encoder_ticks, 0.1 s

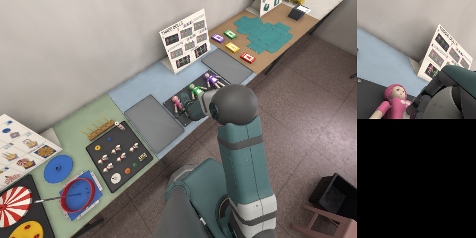R joints -69 50 112 -39 6, 261 573 865, 6 34 -94, 42 85 33, 0, tips 21 44 81, 18 48 125, 6 44 75. Torso joints 673. Base. Head 53 66. Camera -24 221 1601, 24 33 -91, 80 -60 0
1264,2615,3322,1609,2117,0,21,44,81,18,48,125,6,44,75,673,0,0,2048,2654,2798

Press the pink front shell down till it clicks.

1265,2626,3319,1602,2117,0,21,45,81,18,48,125,6,44,75,673,0,0,2048,2653,2798
